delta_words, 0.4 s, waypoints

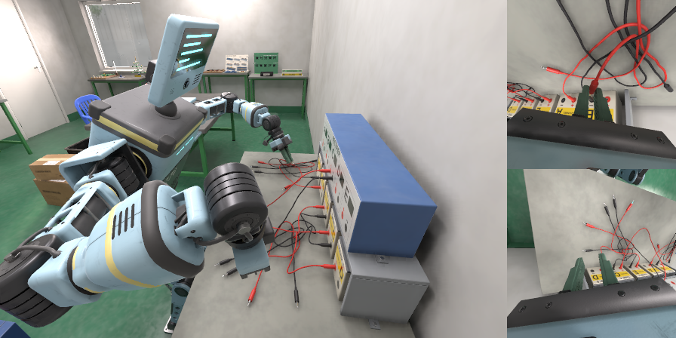R -12 378 304, 8 94 33, -25 -30 92, 28. L 166 562 1034, 42 81 -42, 69 1 72, 11. Base. Camera 1444, -1 51 86, 100 3 0

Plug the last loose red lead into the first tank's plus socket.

R right 0 tipright 1 L right 37 down 22 near 17 tipnear 1 ccw 28 tipleft 1 close 11 B500500500
